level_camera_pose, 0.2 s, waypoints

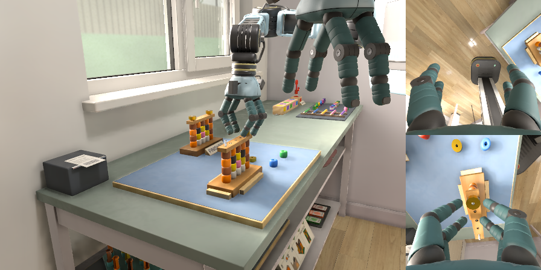R 90 193 758, -6 100 -6, 76 0 -65, 34, tips 18 -26 131, 19 25 131, -19 20 130, -19 -20 130. L 153 48 387, 0 100 0, -23 0 97, 112, tips 19 66 131, 19 -66 131, -19 -66 131, -19 66 131. Base. Camera 337, -1 26 97, 100 4 0
R522548439494600494576500435034t500500500i500500500m500500500r500500500 L538512347500600500477500597112t500500500i500500500m500500500r500500500 B500500500

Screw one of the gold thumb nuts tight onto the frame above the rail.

R525547438499600491599500488036t500499500i500501500m500504501r500496501
